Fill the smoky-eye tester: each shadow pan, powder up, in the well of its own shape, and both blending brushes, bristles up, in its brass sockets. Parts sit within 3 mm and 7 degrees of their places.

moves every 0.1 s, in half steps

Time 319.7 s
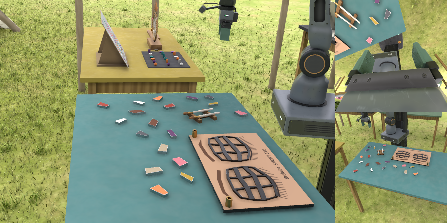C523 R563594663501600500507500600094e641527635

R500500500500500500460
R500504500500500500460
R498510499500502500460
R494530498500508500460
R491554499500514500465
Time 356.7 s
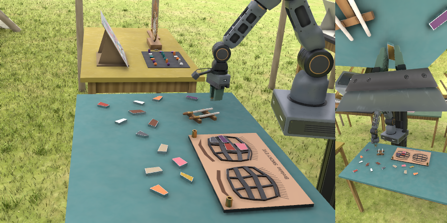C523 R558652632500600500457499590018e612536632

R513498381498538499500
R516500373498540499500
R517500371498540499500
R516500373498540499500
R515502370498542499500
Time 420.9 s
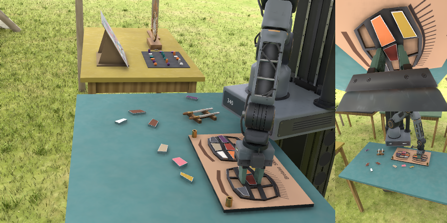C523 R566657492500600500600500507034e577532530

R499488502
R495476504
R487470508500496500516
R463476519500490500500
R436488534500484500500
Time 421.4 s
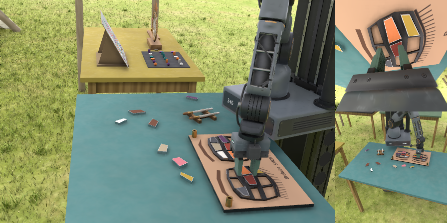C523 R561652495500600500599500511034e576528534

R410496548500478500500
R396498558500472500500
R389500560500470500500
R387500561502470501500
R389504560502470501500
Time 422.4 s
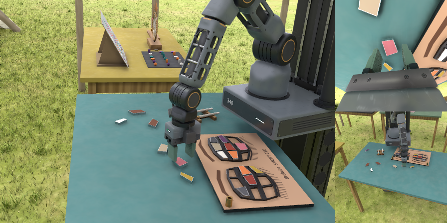C523 R518656518501600500587499549050e550533547

R497508501
hold
hold
hold
R501506498
R500512500
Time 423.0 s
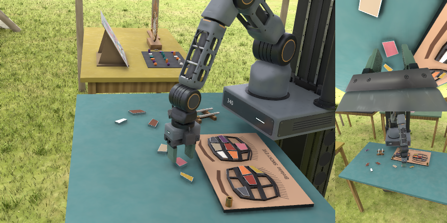C523 R518657518500600501587499549050e549534546

R500516500
R500516500499500502460
R500514500499500502460
R502508501500500500460
hold
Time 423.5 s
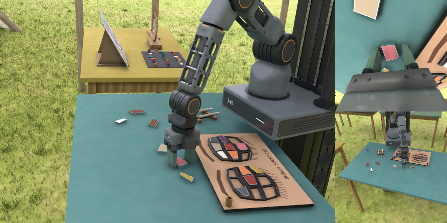C523 R518661518500600500587500549050e548536545

R500500500
R500500500500500500460
R500500500500500500467
hold
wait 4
R500494500
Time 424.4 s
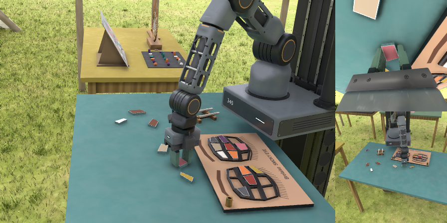C523 R518661518500600500587500549032e548536545

R500484500
R504468498
R512456496500502500500
R533460486500508500500
R560474475500514500500
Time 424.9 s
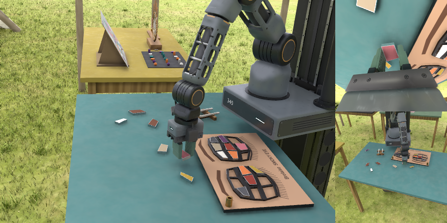C523 R521653517500600500588500547032e553530547

R587490464500518500500
R604496457499522497500
R612498452499524497500
R615500452500524500500
R616502453500524500500
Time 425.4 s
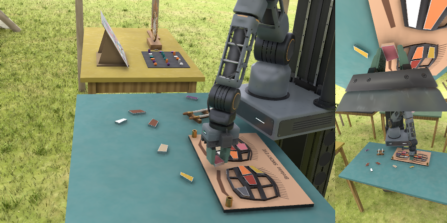C523 R547651506500600501596500529032e567526540

R616500453498524499500
R611502454498524499500
R603504458498522499500
R580510467499518497500
R556514478499512497500
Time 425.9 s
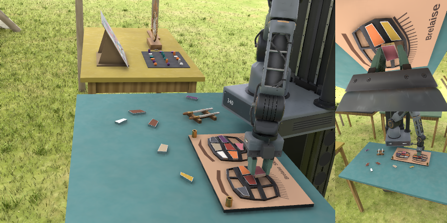C523 R574652495499600500600501509032e583527533

R528512487501506498500
R512508493500502500500
hold
hold
hold
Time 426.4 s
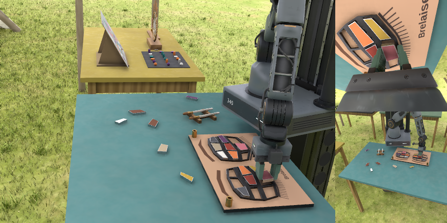C523 R578654494500600500600500507032e585528531

R499504502
R499510502500502500500
R500512500
R498510499
R500510500
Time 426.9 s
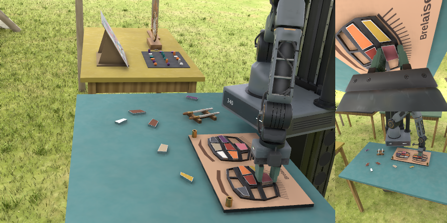C523 R578656494500600500600500506032e584530530

R500508500
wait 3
R500500500500500500510
R500500500500500500505
hold
hold
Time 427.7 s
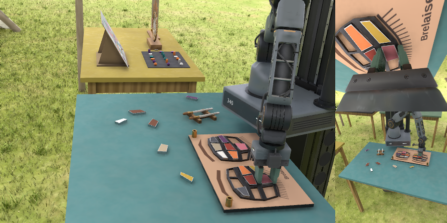C523 R578657494500600500600500506037e584531529

hold
hold
hold
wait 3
R500494500
R499488502
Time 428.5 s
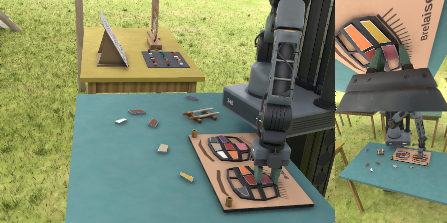C523 R578657494500600500600500506037e584530530

R495478504
R489470509500502500503
R469476525500506500500
R445486545500510500500
R423496564500512500500
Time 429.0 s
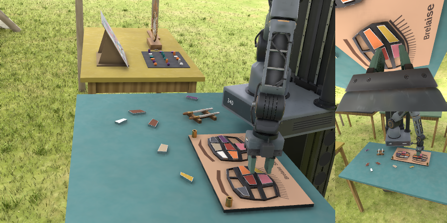C523 R571651499500600500600500502040e581525535

R409498574500514500500
R403500579500516500500
R402500581500518500500
R402500581502518501500
R400500580502516501500
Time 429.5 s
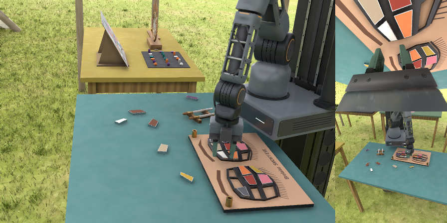C523 R547651519501600500599499487040e566523546

R399500582502516501500
R399500582502518501500
R399500582501518503500
R399500582501516503500
R399500582502516501500
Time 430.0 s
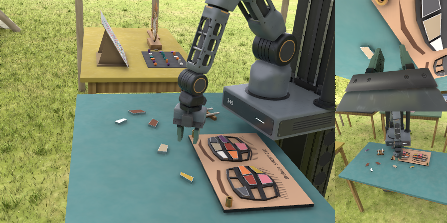C523 R522651540500600500596500472040e551524559

R399500582502518501500
R399500582502518501500
R401500583500516500500
R399500582500516500500
R399502582502516501500
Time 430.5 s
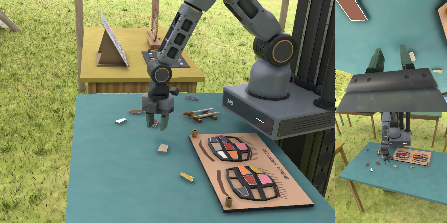C523 R496651561501600499591499458040e539530573

R399500582502518501500
R400500580502518501500
R403502579502516501500
R410508572502514501500
R428518557502512501500
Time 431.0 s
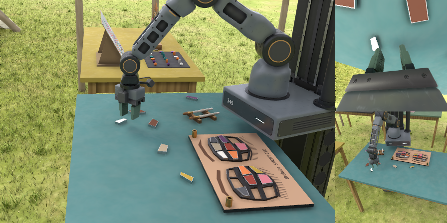C523 R471652581501600500584499445040e529540584

R449526540500508500500
R474524521500504500500
R488516507501502503500
hold
hold
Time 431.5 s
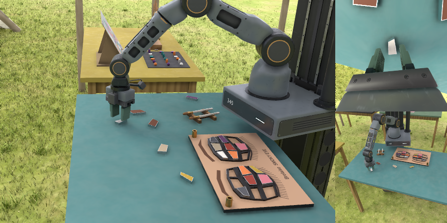C523 R464657586500600500581500442040e525548587

R500500500500500500500
hold
R500502500
R500506500
R500512500
R500516500
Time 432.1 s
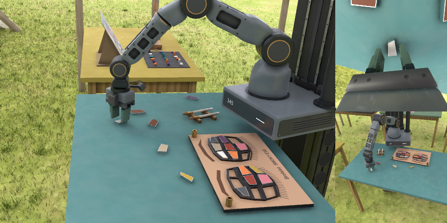C523 R464658586500600500581500442040e525549587

R500516500500500500460
R500512500
R500508500
hold
hold
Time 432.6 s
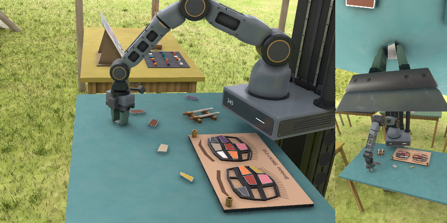C523 R464661586500600500581500442024e524550587

hold
hold
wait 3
R500492500
R501482498
R505466496
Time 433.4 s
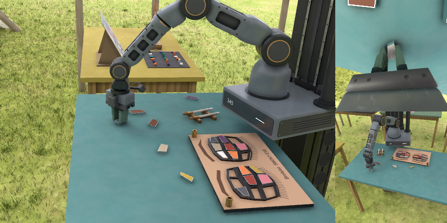C523 R464659586500600500581500442021e524549587

R513456487500498500500
R533462469500492500500
R555476448500488500500
R575490428501482498500
R588496417501480498500
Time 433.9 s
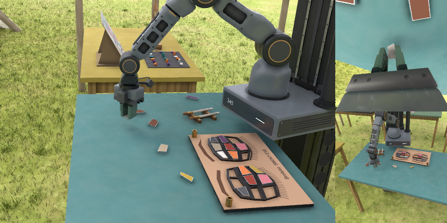C523 R475651576500600500586500448021e531538582

R595500409498478499500
R598500409498478499500
R595500412498480499500
R594500411500480500500
R595500409500480500500
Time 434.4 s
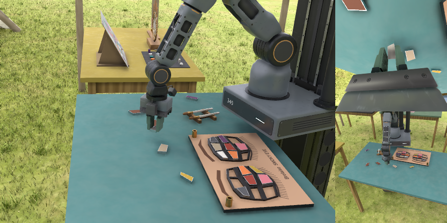C523 R499651553500600500594500466021e541529568

R595500409499478497500
R595500409499478497500
R595502409498478499500
R595500409498478499500
R595500409498478499500
